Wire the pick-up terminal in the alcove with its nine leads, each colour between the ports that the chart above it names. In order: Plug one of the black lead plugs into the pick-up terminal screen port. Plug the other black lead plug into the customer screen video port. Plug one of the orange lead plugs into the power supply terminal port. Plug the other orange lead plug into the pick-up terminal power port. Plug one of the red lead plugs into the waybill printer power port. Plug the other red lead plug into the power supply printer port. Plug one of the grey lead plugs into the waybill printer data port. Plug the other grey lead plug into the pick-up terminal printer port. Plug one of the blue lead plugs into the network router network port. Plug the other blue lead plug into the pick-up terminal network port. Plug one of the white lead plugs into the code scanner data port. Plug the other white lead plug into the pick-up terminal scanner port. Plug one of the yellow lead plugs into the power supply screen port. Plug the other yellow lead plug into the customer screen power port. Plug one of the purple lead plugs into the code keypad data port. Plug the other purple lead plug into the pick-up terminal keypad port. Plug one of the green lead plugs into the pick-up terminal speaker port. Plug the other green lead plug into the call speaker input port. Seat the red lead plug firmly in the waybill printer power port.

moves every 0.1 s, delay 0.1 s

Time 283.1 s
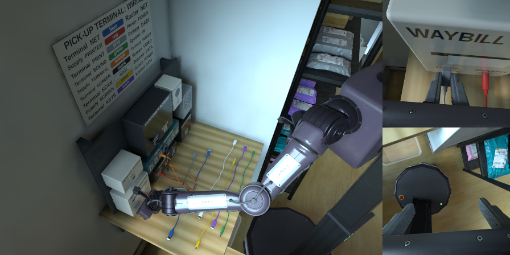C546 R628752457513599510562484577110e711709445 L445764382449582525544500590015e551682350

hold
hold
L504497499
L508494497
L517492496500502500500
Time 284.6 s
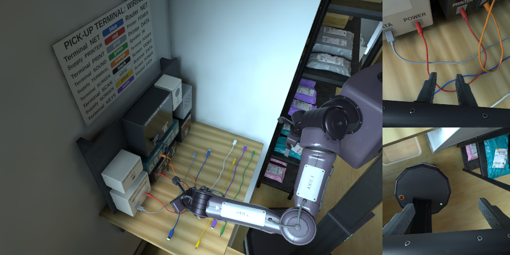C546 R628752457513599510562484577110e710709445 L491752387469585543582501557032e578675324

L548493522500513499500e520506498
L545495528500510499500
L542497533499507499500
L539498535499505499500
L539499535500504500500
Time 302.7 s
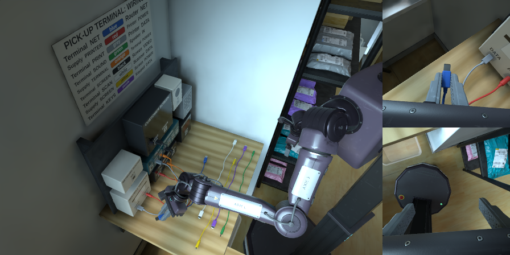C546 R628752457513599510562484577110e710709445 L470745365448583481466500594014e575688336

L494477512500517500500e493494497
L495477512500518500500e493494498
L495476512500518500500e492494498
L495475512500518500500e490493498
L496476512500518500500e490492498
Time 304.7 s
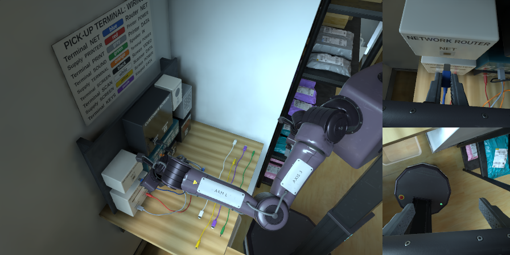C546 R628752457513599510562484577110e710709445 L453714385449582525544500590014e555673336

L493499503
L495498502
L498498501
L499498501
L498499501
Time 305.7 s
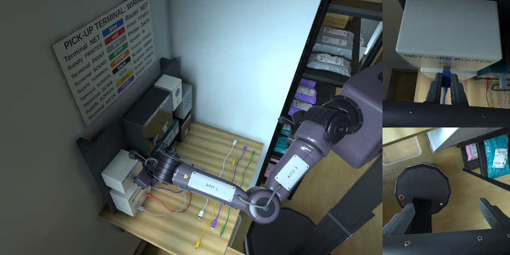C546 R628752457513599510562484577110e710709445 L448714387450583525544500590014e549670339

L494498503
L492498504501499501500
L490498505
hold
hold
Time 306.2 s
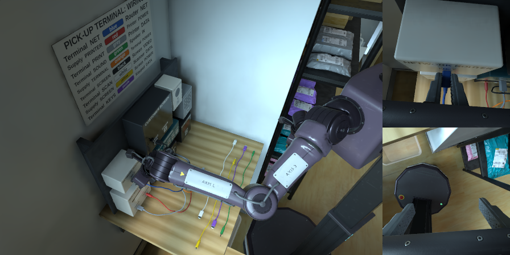C546 R628752457513599510562484577110e710709445 L447714388451584524544500590014e547668341

L498498501
L501499500
L502499499
L503498499
L503498499
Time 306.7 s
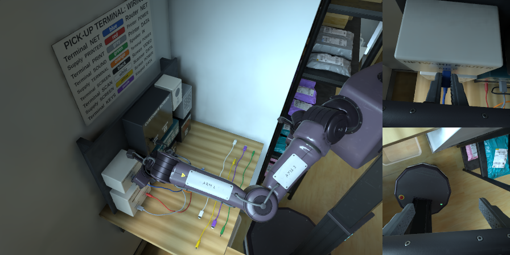C546 R627752457513599510562484577110e710709445 L447714388450583525544500590014e549670340

hold
hold
hold
L503498499500500500519
hold
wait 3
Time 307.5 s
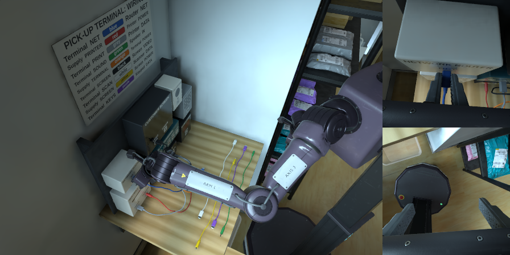C546 R628752457513599510562484577110e711709445 L447714387450583525544500590022e549670339

hold
L502499500
L506497498
L512494497500501501500
L522489501501504502500
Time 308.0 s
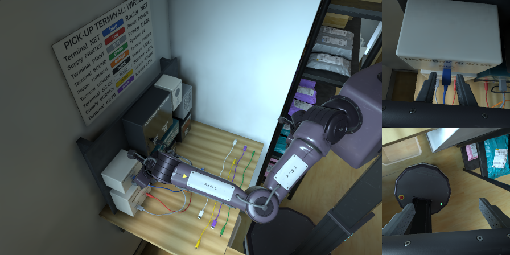C546 R628752457513599510562484577110e710709445 L449714387450583525544500590033e551671338

L532486508502507503500
L540485517503510504500
L544484526503514505500e524508487
L544484532504516506500e523502485
L544485534505517506500e522506490
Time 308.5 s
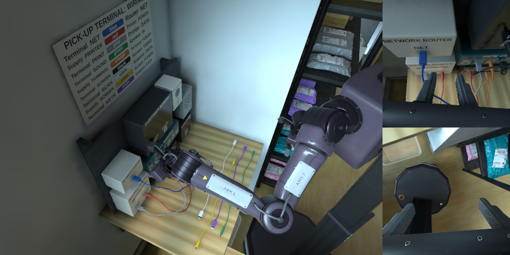C546 R628752457513599510562484577110e710709445 L468706396449577538560500580033e564677332

L545487534506517505500e521511496
L544490535505516504500e518505494
L544497536503515503500e512496491
L543507536501514500500e506497495
L539518534498512498500e499500501
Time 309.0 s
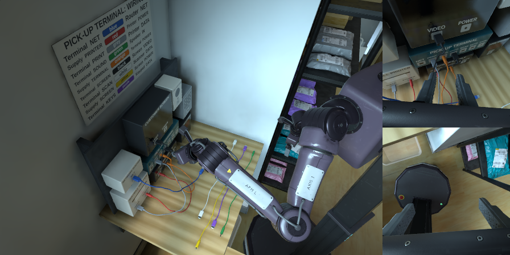C546 R628752457513599510562484577110e710709445 L492702415458570557581501559033e572678329

L535526533495511497500e491500504
L533531532494509496500e486499505
L532533530494508496500
L531535527493509497500
L529538524493511497500
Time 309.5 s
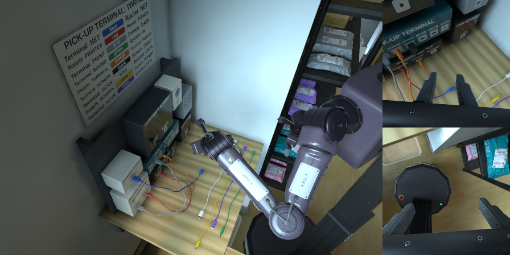C546 R628752457513599510562484577110e710709445 L510719433473578556590500543033e565678332

L524543517496513498500
L519548509498515499500
L514551502499517500500
L510551497500519500500
L506551495501519500500
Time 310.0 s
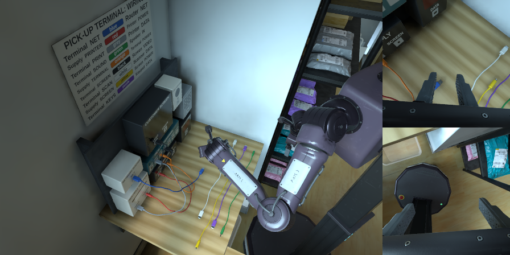C546 R628752457513599510562484577110e710709445 L520745440491583556599500516033e562680336

L500549495502517501500
L491539494501512501500e491508517
L483526494500508500500e489506518
L485515495500505500500
L490507496
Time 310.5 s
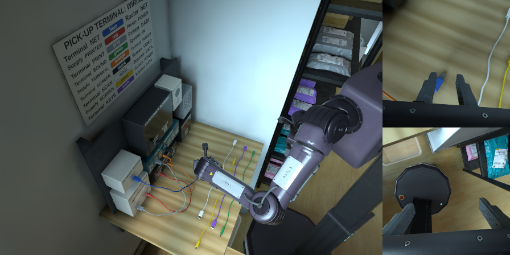C546 R628752457513599510562484577110e710709445 L516767437505582557600500491033e557683344

L495501498
hold
hold
hold
L502505500
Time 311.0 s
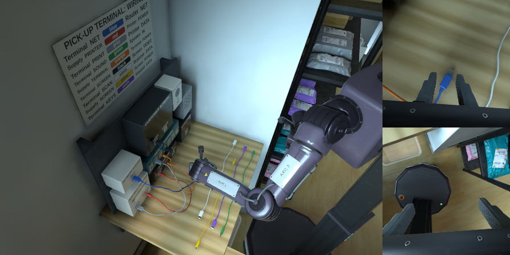C546 R628752457513599510562484577110e710709445 L514768436505582557600500490033e556683345

L502511501
L502512501
L502510500
L502507499
L502505499
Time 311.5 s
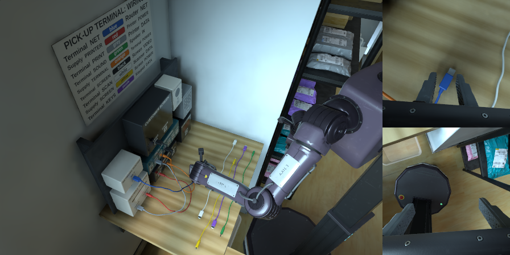C546 R628752457513599510562484577110e710709445 L514773437505582557600500491033e557685347

hold
hold
hold
L501499499500500500467
hold
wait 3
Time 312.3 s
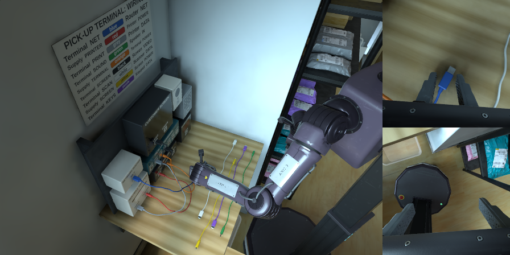C546 R628752457513599510562484577110e710709445 L514775437505582557600500490033e557685348

hold
L501499500
hold
L504495500
L508489500500499500500
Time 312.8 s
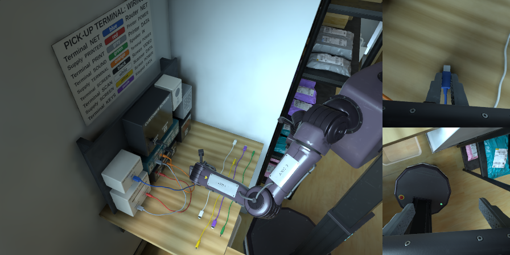C546 R628752457513599510562484577110e710709445 L514774437505582557600500491014e557685347

L516481500500498500500
L526471500499496500500
L530465496499492500500
L527463491498487500500
L518466484498484500500
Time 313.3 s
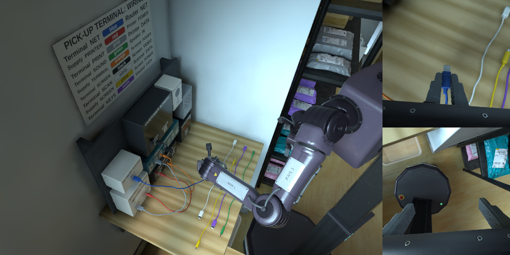C546 R628752457513599510562484577110e710709445 L525761436499583556600500501014e566681335

L508472477499482500500
L497479469500482499500
L486486461500482500500
L480492456501482500500e535495485
L478494453502482501500e541504493
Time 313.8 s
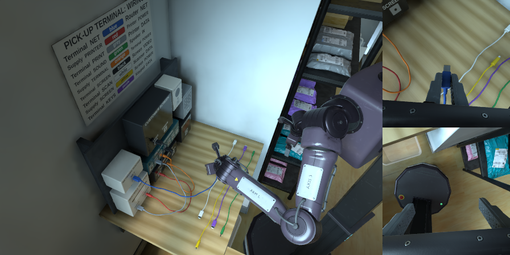C546 R628752457513599510562484577110e710709445 L524748419481584552594500534014e583676323

L477494453501482501500e542512501
L476494455501482501500e534513505
L474493463501482501500e519508504
L471491473500482501500
L466487486500482501500
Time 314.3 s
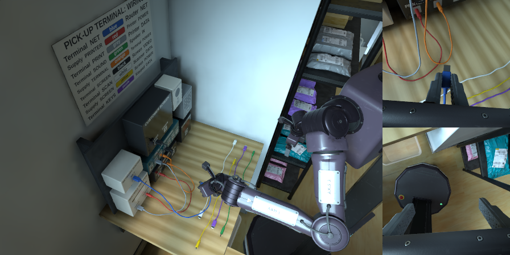C546 R628752457513599510562484577110e710709445 L510745396464582544577500564014e597681324

L462485499500482500500
L460484508500482500500
L458483513500482500500
L458485519500485500500
L458490524500489501500
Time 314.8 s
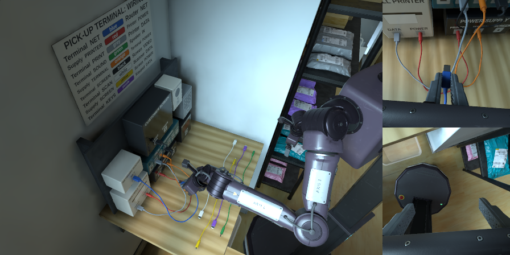C546 R628752457513599510562484577110e710709445 L487737398451582530551499586014e579686332

L463495524500494501500
L469498522
L477499516500499500500
L486498509
L494498504
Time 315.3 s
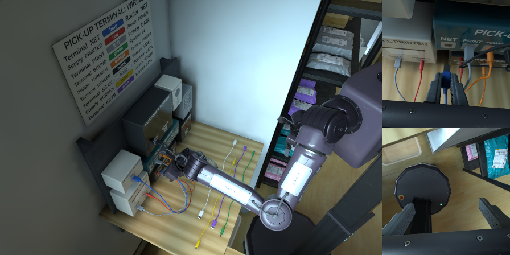C546 R628752457513599510562484577110e710709445 L469736409449582525544500590014e563687342

hold
L502499500
hold
hold
L501499500
hold
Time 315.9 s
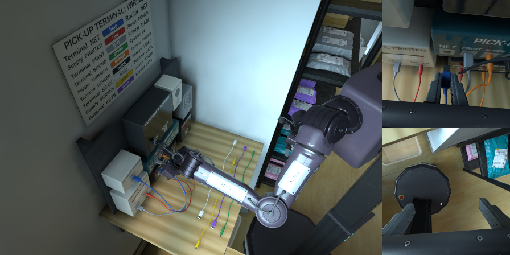C546 R628752457513599510562484577110e710709445 L468736410448582525544500590014e563686343

L500499500501500503500
L498499501502500505500
L496498501503500506500
L495498501502500505500
L494499502501500503500
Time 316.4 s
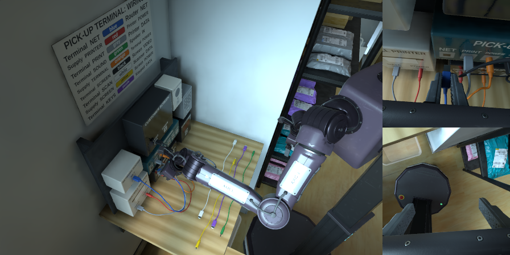C546 R628752457513599510562484577110e710709445 L466736411443577528544500590014e565687341

L492499504501500502500
L493498504501500502500
L496498502
L498498501
L499498501
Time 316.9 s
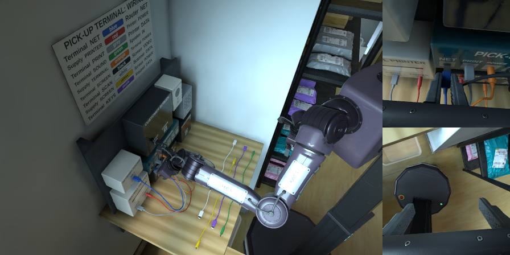C546 R628752457513599510562484577110e710709445 L462736412441575529544500590014e563687343

L498498502
L496498502
L495498503
L494498503
L494498503
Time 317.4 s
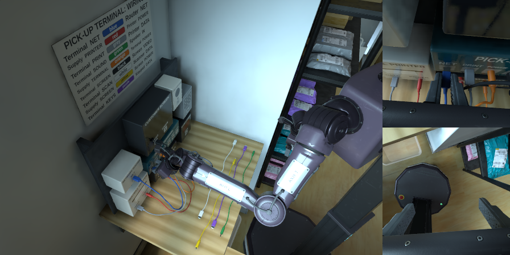C546 R628752457513599510562484577110e710709445 L460736413441576528544500590014e561687344

L493498504
L491498504
L490498505501500501500
hold
hold
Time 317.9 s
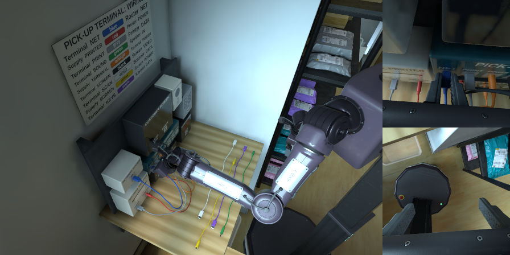C546 R628752457513599510562484577110e710709445 L459736414442576528544500590014e559686346

L496498502
L500498500
L501498500
L502498500
L502498500
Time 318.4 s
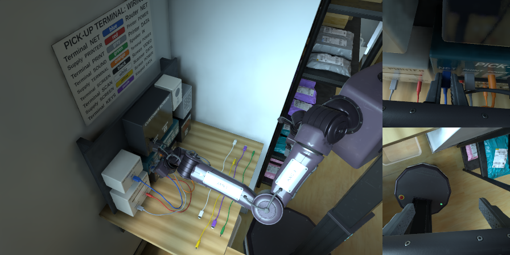C546 R627752457513599510562484577110e710709445 L459736414441576529544500590014e560687345

hold
hold
hold
L502498500500500500512
hold
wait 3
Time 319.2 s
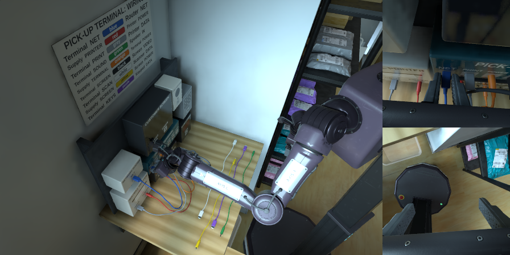C546 R628752457513599510562484577110e710709445 L459735414441576529544500590026e561687345

hold
L502499499
L506496497e502497495
L512494494
L521494488500500499500
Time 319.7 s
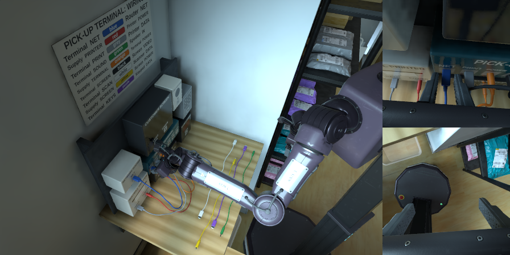C546 R628752457513599510562484577110e710709445 L461734413441576529544500590026e562686343

L530496482499500498500
L537498477498501496500
L542500473498503495500
L544501472497505495500
L545502472497508496500e532491478
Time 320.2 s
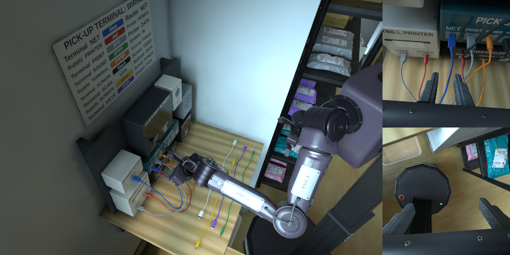C546 R628752457513599510562484577110e710709445 L482734400448581528547500588026e578686333

L545503475498512497500
L545503478499516497500
L544504488499517498500
L542506500499517499500e527498496
L539509516499517499500e520508506
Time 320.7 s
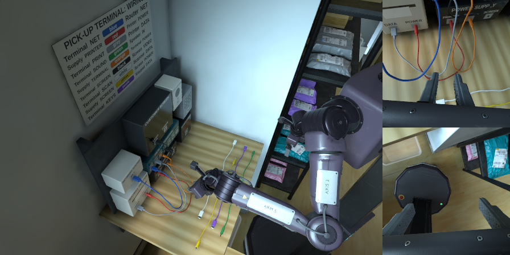C546 R628752457513599510562484577110e710709445 L505736391460583539570500571026e596681325

L537512530500517499500e511509507
L533513538500516500500
L531513541500514500500
L530513541500514500500
L530513541500514500500
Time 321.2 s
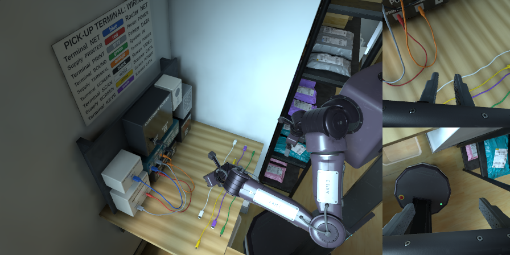C546 R628752457513599510562484577110e710709445 L523744412474584548588500548026e598686329

L530512541501514500500
L530512541501514500500
L530513541501513500500e484508509
L530513541500513500500
L529513540500514500500
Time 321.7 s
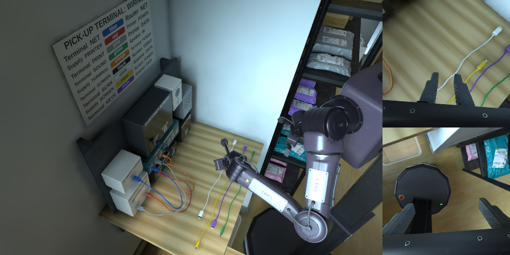C546 R628752457513599510562484577110e710709445 L539751435487583554597500523026e590691335

L528512541501514501500
L526513542501514501500
L525513543501515500500
L522514544501515500500
L520514544501515500500
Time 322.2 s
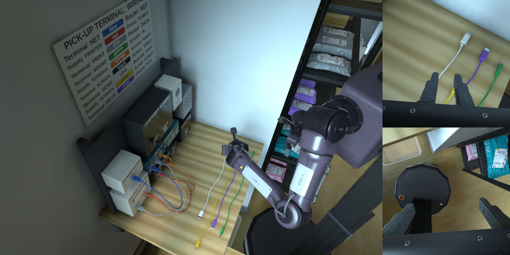C546 R628752457513599510562484577110e710709445 L552759459502583556600501495026e581700350

L520514544501515500500
L519513543501514500500
L516511538501512500500
L513509530500511500500
L510505520500507500500
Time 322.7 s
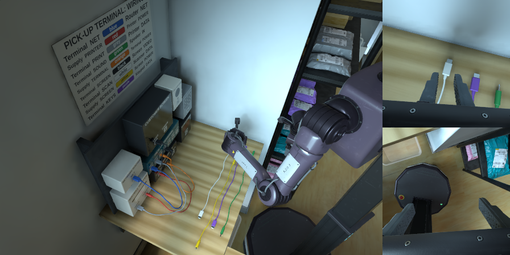C546 R628752457513599510562484577110e710709446 L561767481517582555595501470026e573705371

L507502511501504500500
L503501504
hold
L501499500500500500500
hold
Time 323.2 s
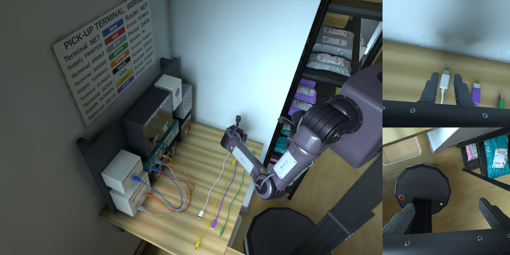C546 R628752457513599510562484577110e710709446 L562768484519582555594501467026e573705374

L501500500
L500505500
L500509500
L500511499
L500509500500500500500
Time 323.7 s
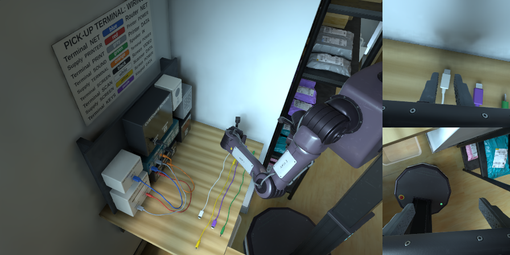C546 R628752457513599510562484577110e710709446 L562772485519582554594500467026e573705375

L501507499
L501505499
L502503499
hold
hold
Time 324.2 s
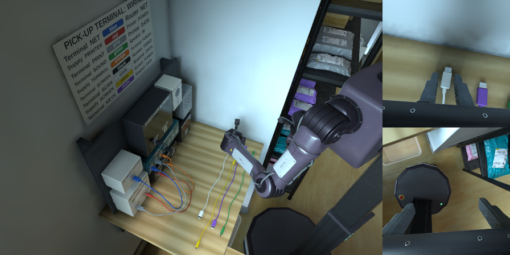C546 R628752457513599510562484577110e710709446 L562774485519582554594500467026e573705375

hold
L501499500500500500474
hold
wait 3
L501500499
L499496499500499500500
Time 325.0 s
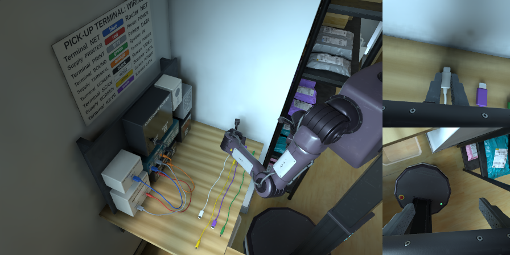C546 R628752457513599510562484577110e710709446 L562774485519582554594500467015e573705375

L497489499500497500500
L492483499500493500500e505501497
L486482499499488500500
L483485499499484500500
L481489498499483501500
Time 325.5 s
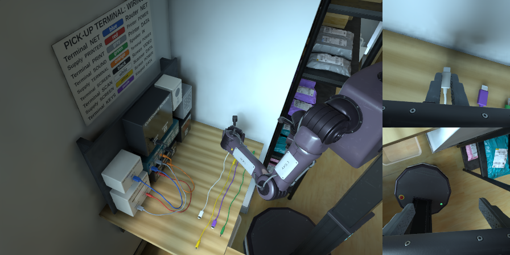C546 R628752457513599510562484577110e710709446 L556767484510582556599500484015e575706373

L480491498499483501500
L481493498499482500500
L481493499499482500500
L480494500500483500500
L479495500500483501500
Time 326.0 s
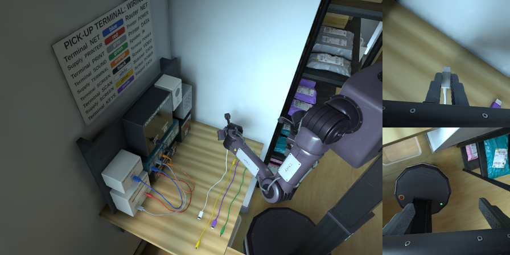C546 R628752457513599510562484577110e710709446 L544763484491583555599499517015e579706372

L479497501500483501500
L480498502500483500500
L479498502500482500500
L479498502500482500500
L479498501500483500500
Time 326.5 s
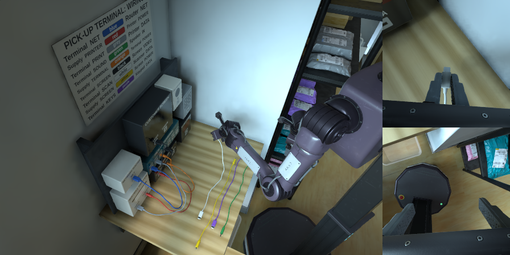C546 R628752457513599510562484577110e710709446 L532763485474583548587499549015e579707375

L479498501500483501500
L479498501500483501500
L480499501500483500500
L480498501500482500500
L480498501500482501500
